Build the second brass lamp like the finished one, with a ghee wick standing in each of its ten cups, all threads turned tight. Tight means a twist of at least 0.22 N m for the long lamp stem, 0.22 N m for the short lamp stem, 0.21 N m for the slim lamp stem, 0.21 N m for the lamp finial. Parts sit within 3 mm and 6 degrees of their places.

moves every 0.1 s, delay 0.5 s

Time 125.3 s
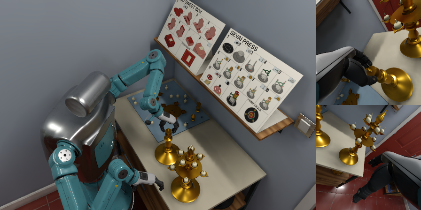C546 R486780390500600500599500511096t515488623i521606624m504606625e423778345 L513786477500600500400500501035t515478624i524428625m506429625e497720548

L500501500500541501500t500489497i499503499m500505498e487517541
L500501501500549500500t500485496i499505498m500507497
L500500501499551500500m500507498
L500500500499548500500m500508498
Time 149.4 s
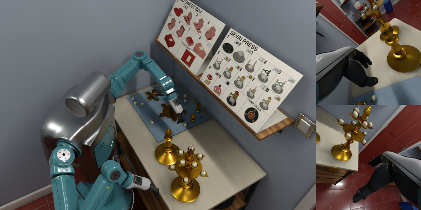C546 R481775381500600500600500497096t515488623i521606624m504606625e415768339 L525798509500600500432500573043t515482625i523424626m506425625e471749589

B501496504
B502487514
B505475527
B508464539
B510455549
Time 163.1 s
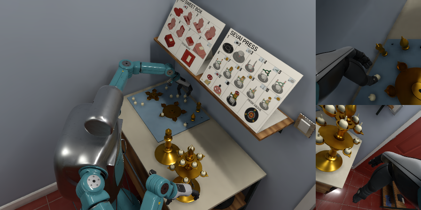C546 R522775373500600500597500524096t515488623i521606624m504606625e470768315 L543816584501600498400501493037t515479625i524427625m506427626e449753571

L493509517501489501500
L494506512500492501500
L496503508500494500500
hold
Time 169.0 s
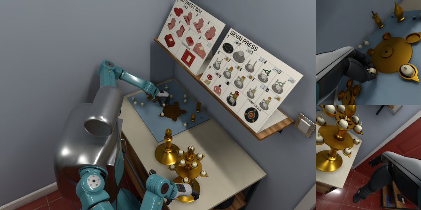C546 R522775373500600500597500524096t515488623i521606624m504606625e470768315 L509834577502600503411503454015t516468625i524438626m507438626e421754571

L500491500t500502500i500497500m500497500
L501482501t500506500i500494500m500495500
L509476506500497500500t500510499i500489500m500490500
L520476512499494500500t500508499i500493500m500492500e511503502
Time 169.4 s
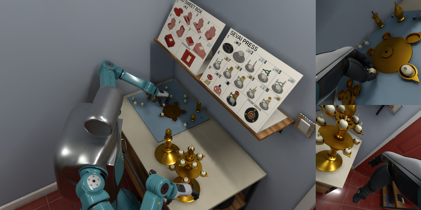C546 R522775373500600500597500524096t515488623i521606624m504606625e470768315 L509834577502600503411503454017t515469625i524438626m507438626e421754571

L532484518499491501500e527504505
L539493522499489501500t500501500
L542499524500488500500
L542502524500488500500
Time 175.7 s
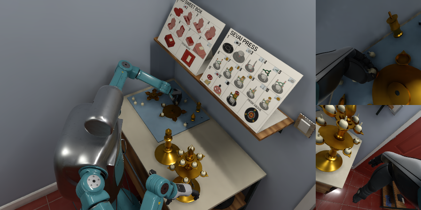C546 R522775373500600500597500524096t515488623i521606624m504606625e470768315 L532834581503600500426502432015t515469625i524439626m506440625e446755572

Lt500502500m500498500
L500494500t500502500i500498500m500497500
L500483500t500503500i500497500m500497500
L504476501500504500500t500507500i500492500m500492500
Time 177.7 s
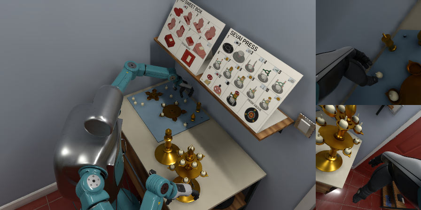C546 R522775373500600500597500524096t515488623i521606624m504606625e470767315 L549824587500600500402500478038t515480625i524427626m506427625e457755569

L499500499
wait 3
L501511500
L502522500
L501524500
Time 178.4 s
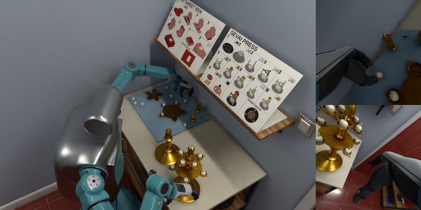C546 R522775373500600500597500524096t515488623i521606624m504606625e470767315 L548824587500600500402500478038t515480625i524427626m506427625e457754570

L500519501
L500514500
L500509500
L500504500
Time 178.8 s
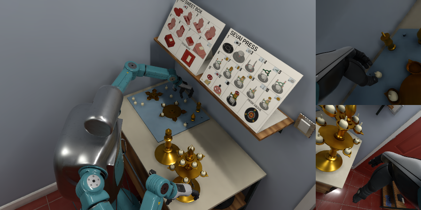C546 R522775373500600500597500524096t515488623i521606624m504606625e470767315 L549829587500600500402500478038t515480625i524427626m506427625e459756569

hold
L500500500
hold
hold
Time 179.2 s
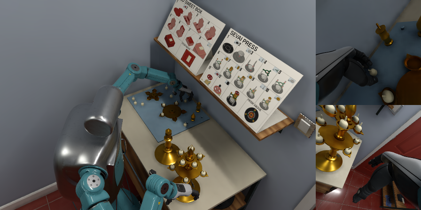C546 R522775373500600500597500524096t515488623i521606624m504606625e470767315 L549835587500600500402500478038t515480625i524427626m506427625e461757568

Lt500492500i500506500m500505500
hold
Lt500492500i500506500m500505500
Lt500494500i500506500m500505500
Lt500494500i500506500m500505500
Lt500494500i500506500m500505500
Lt500494500i500507500m500505500
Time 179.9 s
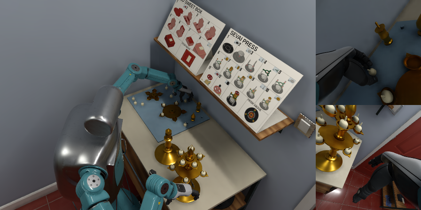C546 R522775373500600500597500524096t515488623i521606624m504606625e470767315 L549835587500600500402500478028t515474625i524432626m506431625e461757568

Lt500499499i500501499m500505500
L500501500t500494498i499503499m500502499
Lt501489496i499505498m500502498
L500496499t501489497i499505499
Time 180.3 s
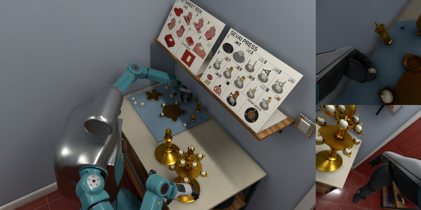C546 R522775373500600500597500524096t515488623i521606624m504606625e470767315 L549835587500600500402500478016t515468625i524438626m506437626e461757568

L500486497500499500500t501492498i499504499
L497480488500497501500
L494481474500493501500i499505498
L492485463500489500500t501492498m500503499
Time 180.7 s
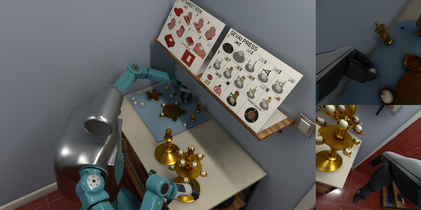C546 R522775373500600500597500524096t515488623i521606624m504606625e470767315 L549836587500600500402500478014t515468625i524439626m506438625e461758568

L491490458500487500500t501491498
L491495459500488499500i499506499m500504499
L492501465500490499500
L494506475499492500500t501491497i499506498
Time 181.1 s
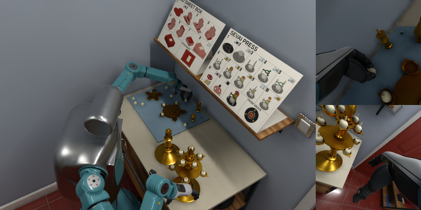C546 R522775373500600500597500524096t515488623i521606624m504606625e470767315 L547829581499600500404499473014t515467625i524439626m506438625e457755570

L497509486t501490497
L499509494
hold
hold
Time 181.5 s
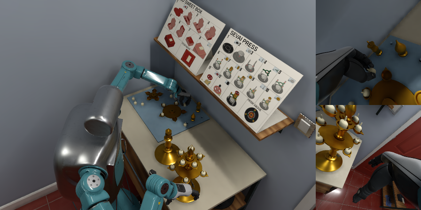C546 R522775373500600500597500524096t515488623i521606624m504606625e470767315 L544826565501600501409501458014t515467625i524439626m507438625e454755570

hold
hold
L500500500500499500500
L501500501
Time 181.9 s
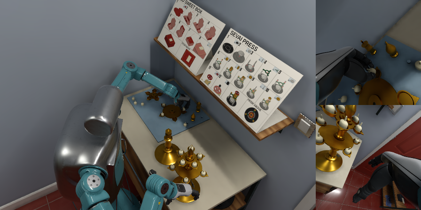C546 R522775373500600500597500524096t515488623i521606624m504606625e470767315 L543829561500600500411500454014t515467625i525439626m507438625e455755570

hold
hold
hold
L499506498502500499500t502492498i499505499
L498511498t502493498m500503498
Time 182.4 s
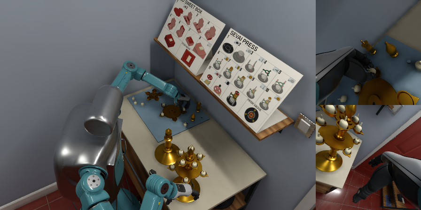C546 R522775373500600500597500524096t515488623i521606624m504606625e470767315 L543829561500600500411500454014t515467625i525439626m507438625e455755570

L498512498502500499500i499504499m500503499
L499509500t501494499m500502499
hold
hold
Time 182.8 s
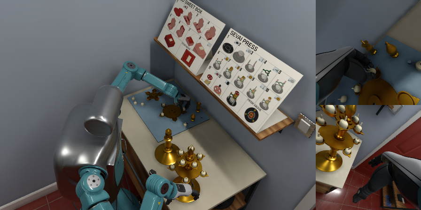C546 R522775373500600500597500524096t515488623i521606624m504606625e470767315 L543830561501600501411501454014t515467625i525439626m507438625e455755570

hold
Lt500497499i499502499m500501499
Lt500500499i500500501m500500501
L500499500t500501500i500499500m500499500
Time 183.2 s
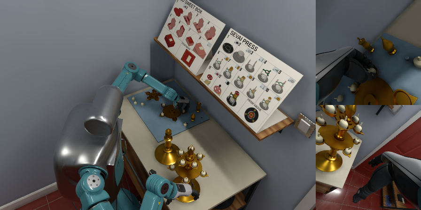C546 R522775373500600500597500524096t515488623i521606624m504606625e470767315 L542834561502600503411503454014t516468625i524439626m507438625e456756570

L500497500t500502500i500498500m500498500
L500489500t500502500i500498499m500497499
L500479499500501500500t500503500i500497500m500497500
L500471493500506500500t500508500i500492500m500492500
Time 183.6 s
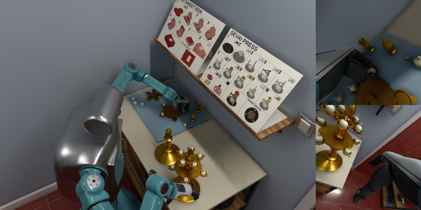C546 R522775373500600500597500524096t515488623i521606624m504606625e470767315 L542834561502600503411503454016t516468625i524438626m507438625e456756570

L501469486499511500500t500509500i500491500m500491501
L501476480499515501500m500494500
L501484477500518501500
L501490476500519501500i499499500
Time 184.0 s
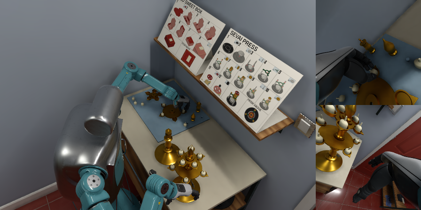C546 R522775373500600500597500524096t515488623i521606624m504606625e470767315 L542829561502600503411503454021t515471625i524436626m507435625e455755570

L501492476499519500500
L501496476499518501500
L501499476499518501500
L501504476499518501500
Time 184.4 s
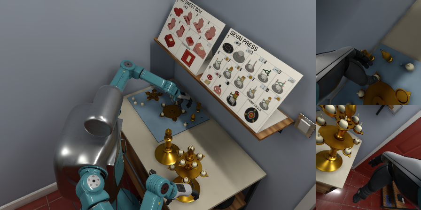C546 R522775373500600500597500524096t515488623i521606624m504606625e470767315 L543819553502600502404502473037t515479625i524427626m507427625e452754571

L501508477499518500500
L500512480500516500500
L500514483500514501500
L500513487499510501500
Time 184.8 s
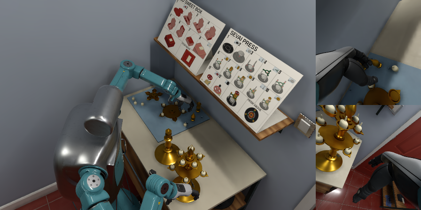C546 R522775373500600500597500524096t515488623i521606624m504606625e470767315 L543817542501600501400501500038t515480625i524427626m507427625e453753571

L501510491499506500500
L500506496500503500500
hold
hold
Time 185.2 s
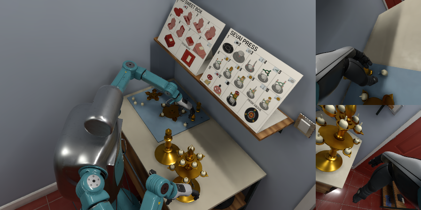C546 R522775373500600500597500524096t515488623i521606624m504606625e470767315 L543821534500600500403500524038t515480625i523427626m507427625e456755570

L500500500
hold
L500506499
L501516499
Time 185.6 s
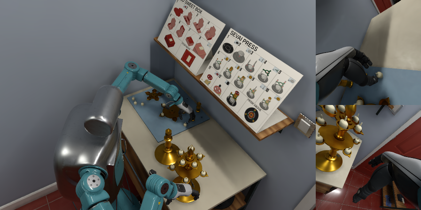C546 R522775373500600500597500524096t515488623i521606624m504606625e470767315 L543824531500600500405500530038t515480625i523427626m507427625e458755569

L501522499
L501522499
L500517500e506501498
L500511500
L501506500
hold
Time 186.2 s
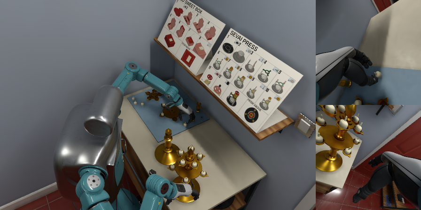C546 R522775373500600500597500524096t515488623i521606624m504606625e470767315 L543829531500600500405500530038t515480625i523427626m507427625e460757569

hold
hold
Lt500493499i500506499m500505500
hold
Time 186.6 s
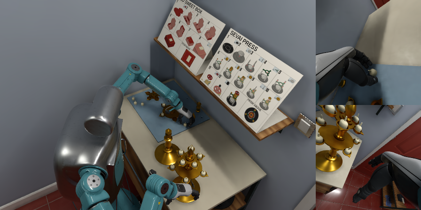C546 R522774373500600500597500524096t515488623i521606624m504606625e470767315 L544835531500600500405500530038t515480625i523427626m507427625e462757568

Li500506500m500505500
Lt500496500i500504500m500505500
Li500504500m500505500
Lt500497500i500505500m500505500
Lt500496500i500504500m500505500
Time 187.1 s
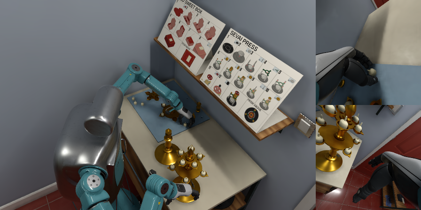C546 R522775373500600500597500524096t515488623i521606624m504606625e470767315 L544836531500600500405500530032t515476625i524430625m507429625e462757568

Li500505500m500505500
Lt500501500i500505500m500505500
Lt500499500i500501500m500501500
Lt500493498i500501499m499502498
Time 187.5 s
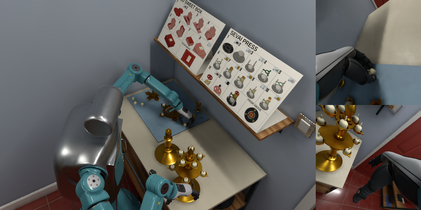C546 R522775373500600500597500524096t515488623i521606624m504606625e470767315 L544835531500600500405500530021t515471624i524436625m507435625e462757568

Lt501489497
L498494501i499502499m500503499
L496484503500499500500t500492498i499504499m500504499
L488478510500494500500
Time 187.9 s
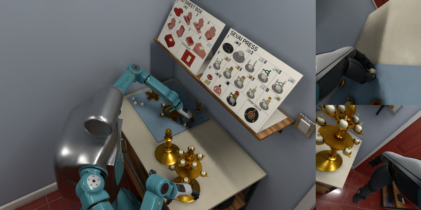C546 R522775373500600500597500524096t515488623i521606624m504606625e470767315 L544835531500600500405500530016t515471625i524441626m507440626e462757568

L476479520500488500500m500505498
L468486526500485500500
L468495526500486500500
L475503520500489501500
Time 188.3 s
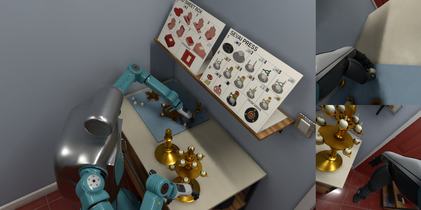C546 R522775373500600500597500524096t515488623i521606624m504606625e470767315 L543834531500600500405500530014t516468624i524439625m506439626e460757569

L485509512500493501500
L494510505
hold
L500501500
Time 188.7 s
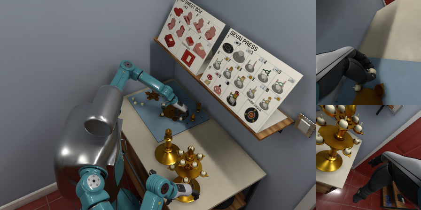C546 R522774373500600500597500524096t515488623i521606624m504606625e470767315 L533826540500600500401500513014t515469624i524440625m507439625e445753572

hold
hold
L500507499500500499500t500494499i500503499
L500513499500500497500t500495499i500502499m500503499
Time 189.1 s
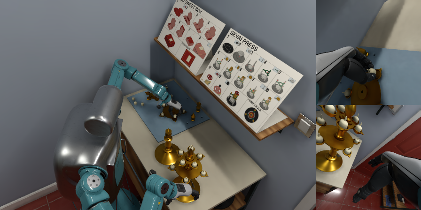C546 R522775373500600500597500524096t515488623i521606624m504606625e470767315 L527829544499600500400499504014t515469624i524440625m507439625e441753572

L499513499t500495499
L500508499t501496499
L500504500
Li499501500
Lt500496499
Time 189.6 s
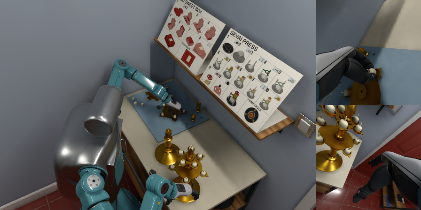C546 R522775373500600500597500524096t515488623i521606624m504606625e470767315 L527831544501600500400501504015t515469624i524440625m507439625e442753572

Lm500502499
hold
Lt500498500i500501500m500501500
L500499500t501500500i501500500m500501500
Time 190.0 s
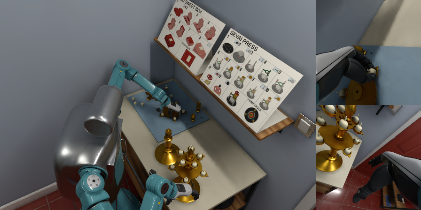C546 R522775373500600500597500524096t515488623i521606624m504606625e470767315 L527834544502600500400502505015t516469624i524440625m507439625e443754572

Lt500501500i500499500m500499500
Lt500502500i500498500m500498500
L500495500t500502500i499497500m500497500
L500486500t500503500i500497500m500497500
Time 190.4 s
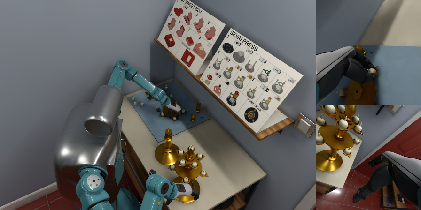C546 R522775373500600500597500524096t515488623i521606624m504606625e470767315 L527834544502600500400502504015t516469624i523439625m507439625e443754572

L500482499t500504500i500494500m500494500
L500483500t499503500
L500488500
hold
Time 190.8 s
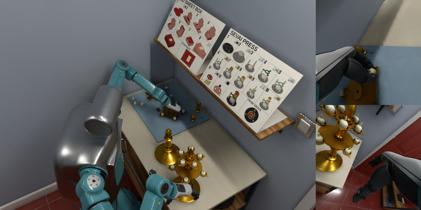C546 R522775373500600500597500524096t515488623i521606624m504606625e470767315 L527834544502600500400502505019t516471625i524438625m507437626e442753572

hold
hold
Lt500501500i500498500m499501499
Lt500509501i499489502m499508494
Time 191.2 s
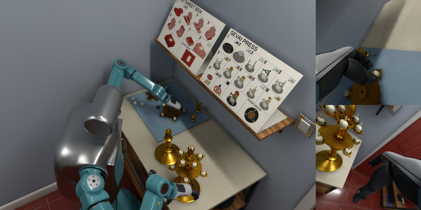C546 R522775373500600500597500524096t515488623i521606624m504606625e470767315 L527827544502600500400502504029t516475625i524432625m507432626e440752572

Lt500522502i497477502m498519478
Lt500531499i496470499m500524461
Lt500525497i493476496m501515460
Lt500516496m501505477
Lt500508498i496495498m500501491
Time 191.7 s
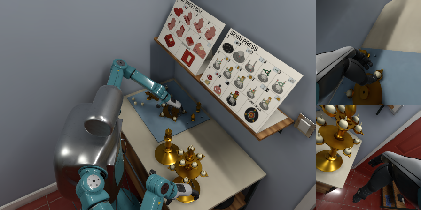C546 R522775373500600500597500524096t515488623i521606624m504606625e470767315 L527826544502600500400502505032t515478625i523427626m506434624e439752572

Lm500500495
hold
Rm500499500
Ri498500500m500488501
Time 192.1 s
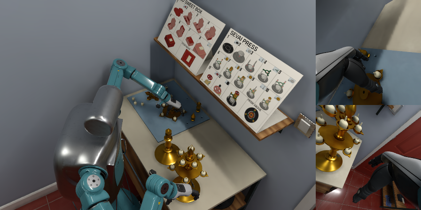C546 R522775373500600500597500524096t515488623i521606624m504606625e470767315 L527826544502600500400502505067t515508624i517396624m506457580e440752572

Ri496500500m500457488
Ri495500500m501442464
Rm502457455
Ri498500500m502481466
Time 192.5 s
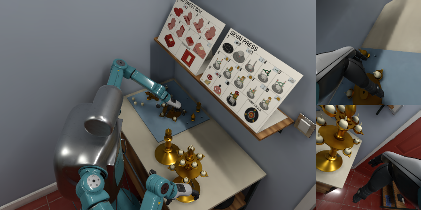C546 R522775373500600500597500524096t515488623i521606624m504606625e470767315 L527826544502600500400502505072t515512623i515395624m506457575e440752572

hold
Rm500498493
Rm500500496
R500498501t500502501i500497501 L501499499t500492502i500507502
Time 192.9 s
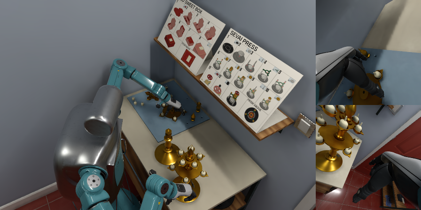C546 R522775373500600500597500524073t515488623i516605624m505548593e470767315 L527826544502600500400502505072t515512623i515395624m506457575e440752572

R500490504500499500500t500508501i500492501 L504492492500502500500t500487502i500513502
R501480508t500512501i500489501m500500499e513485505 L508484483500504500500t500485500i500515498
R502468513500498500500t500513501i500488499e516470506 L512476472500506500500t500489496i500511495
R502459516500497500500i500487491e517459508 L516472464500507500500t500491491i500510488
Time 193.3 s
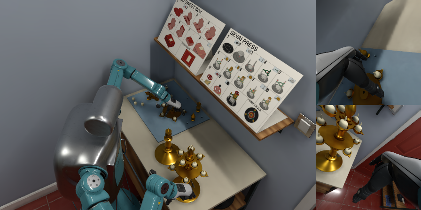C546 R522775373500600500597500524072t515488623i516605624m506543576e470767315 L527826544502600500400502505072t515512623i515395624m506457575e440752572

R502454519500497500500i500486484e517454511 L518471459500508501500t501488484i501510485
R502454521500497500500t500501497i500491485e514451513 L519474457500509501500t501491495i500502499m500500499
R503456525501496500500t500505493i500497493e513456516 L521477455500510500500t499501498i499499498
R503459530501495500500t500510485i500500497e513460520 L521481453500510500500t500500496i500501497
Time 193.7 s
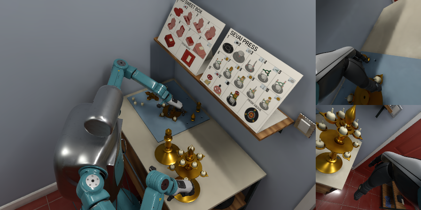C546 R523767376500600500597500526054t515499626i516593625m506544574e475761317 L530820537502600500400502510047t515496624i515412623m506457575e443753572

R504465536500494500500t501511490i500499500e516465527 L521486451500510500500t499500497i500503497m500500499e543496485
R505472542500493499500t500505501i501496498m500500498 L522490450500510500500t499500498i500500498m500500501e544495481
R506482547500492499500t499498501i500500499m500500501 L523494451500510500500i500500499m500500501e544497477
R506491549501492500500t500500494m500500501 L522498450500511500500t500499500i500501499m500500499e543499474
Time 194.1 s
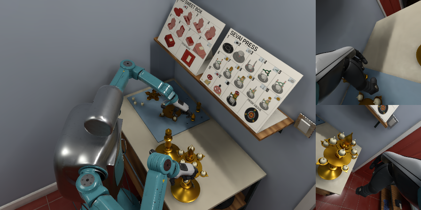C546 R524747386500600500595501531041t516505623i516578609m506543574e481741322 L538809519501600500403501523033t516486614i515418615m506457574e457753570

R506499550501492500500t499502495i500499500m500501500 L522500450500511500500t501499499i500499500m501500500
R506504550501492499500t499499497i500501500m500501500 L522499450500511500500t500498500i500501500m500500499
R505506550500492499500t499499500i500499500m500499500 L522499449499510500500t501499497i501501497m500500501
R505508549501492500500t501501496i500502500m500499500 L522500449499510500500t500499500i500501500m499500500
